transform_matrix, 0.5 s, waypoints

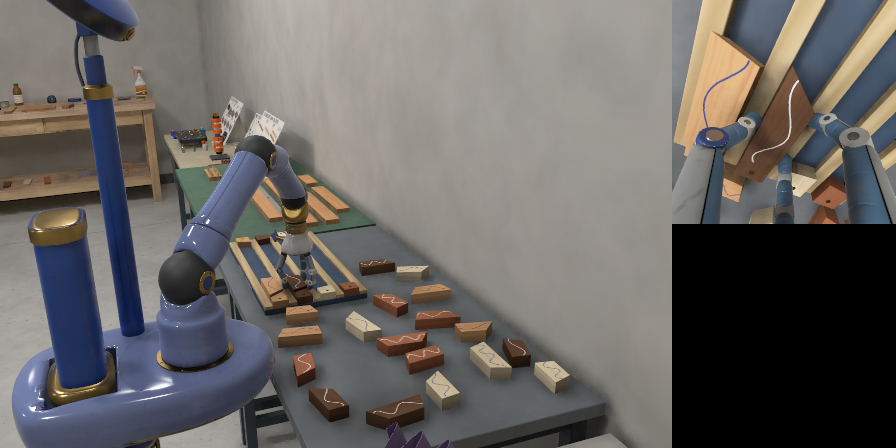R 401 430 49, 0 -1 -100, 100 -1 0, 61, tips 0 -38 151, 33 20 151, -33 20 151. Base. Camera -33 -1282 807, 29 90 -32, 95 -32 -3
matrix: 0.008 1.000 0.001 0.401 1.000 -0.008 -0.008 0.430 -0.008 0.001 -1.000 0.049; gripper: 0.061; thumb: 0.000 -0.038 0.151; index: 0.033 0.020 0.151; middle: -0.033 0.020 0.151
base: 0.000 0.000 0.000

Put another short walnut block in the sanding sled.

matrix: -0.014 1.000 0.002 0.406 1.000 0.014 -0.008 0.427 -0.008 0.001 -1.000 0.072; gripper: 0.075; thumb: 0.000 -0.045 0.147; index: 0.041 0.024 0.147; middle: -0.040 0.023 0.147
